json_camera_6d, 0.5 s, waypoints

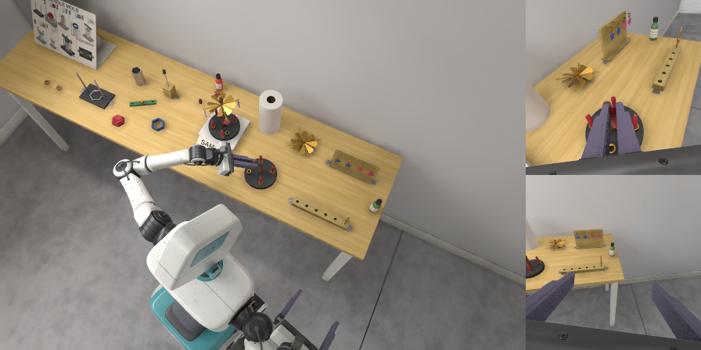R 157 399 1181, 50 -40 77, 76 63 -16, 128. L -40 -48 1661, 80 12 59, 17 90 -40, 10. Base. Camera 1642, 2 -41 -91
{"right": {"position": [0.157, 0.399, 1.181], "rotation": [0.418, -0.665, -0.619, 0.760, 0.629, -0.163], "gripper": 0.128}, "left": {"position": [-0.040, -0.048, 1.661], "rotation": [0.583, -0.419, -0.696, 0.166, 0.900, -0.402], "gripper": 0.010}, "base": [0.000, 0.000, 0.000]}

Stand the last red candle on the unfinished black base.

{"right": {"position": [0.157, 0.400, 1.181], "rotation": [0.419, -0.666, -0.618, 0.760, 0.629, -0.164], "gripper": 0.128}, "left": {"position": [-0.061, -0.042, 1.717], "rotation": [0.580, -0.440, -0.686, 0.205, 0.894, -0.399], "gripper": 0.007}, "base": [0.000, 0.000, 0.000]}
